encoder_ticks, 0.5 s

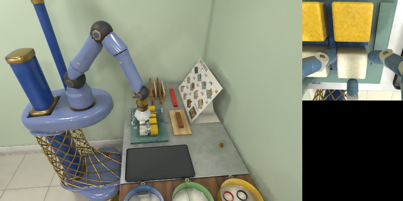R joints 19 34 -5 120 7 27 90, 416 -147 67, -2 2 -100, -49 -87 -1, 50, tips 0 -35 146, 28 17 146, -27 15 145. Torso joints 575. Base. Camera 420 -879 817, 5 80 -60, 100 -8 -2
2260,2434,1993,3418,2128,2359,3075,50,0,-35,146,28,17,146,-27,15,145,575,0,0,2048

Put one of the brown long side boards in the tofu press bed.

2169,2369,2033,3436,2071,2400,3026,29,0,-21,146,21,13,146,-21,13,146,575,0,0,2048
